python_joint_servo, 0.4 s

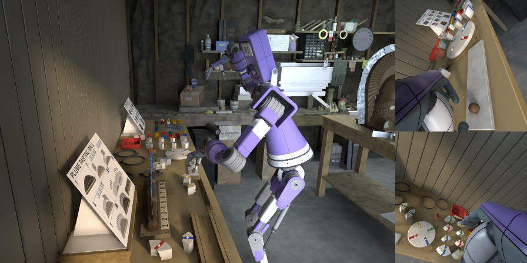R joints 128 81 -48 111 -84 113 -149, 338 -371 534, 1 0 -100, 100 0 1, 96, tips 15 -12 123, 21 106 124, 4 106 125, -13 107 122. L joints 57 31 -73 107 12 -59 21, 459 10 30, 30 18 -94, -63 78 -5, 22, tips 16 -21 107, 16 -73 108, 7 -43 74, -10 -40 66. Torso joints 481. Base. Camera 272 1591 737, 9 -96 -28, -100 -10 1
right.servo_j([2.229, 1.407, -0.835, 1.944, -1.465, 1.966, -2.600])
right.gripper.move(0.096)
right.move_thumb(0.015, -0.012, 0.123)
right.move_index(0.021, 0.106, 0.124)
right.move_middle(0.004, 0.106, 0.125)
right.move_ring(-0.013, 0.107, 0.122)
left.servo_j([0.999, 0.537, -1.272, 1.873, 0.208, -1.023, 0.372])
left.gripper.move(0.022)
left.move_thumb(0.016, -0.021, 0.107)
left.move_index(0.016, -0.073, 0.108)
left.move_middle(0.007, -0.043, 0.074)
left.move_ring(-0.010, -0.040, 0.066)
torso.move(0.481)
base.move(0.000, 0.000, 0.000)

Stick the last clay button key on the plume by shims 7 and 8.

right.servo_j([2.230, 1.406, -0.835, 1.944, -1.465, 1.966, -2.599])
left.servo_j([0.972, 0.504, -1.282, 1.835, 0.164, -1.009, 0.386])
left.gripper.move(0.015)
left.move_thumb(0.018, -0.026, 0.107)
left.move_index(0.018, -0.067, 0.108)
left.move_ring(-0.010, -0.040, 0.065)
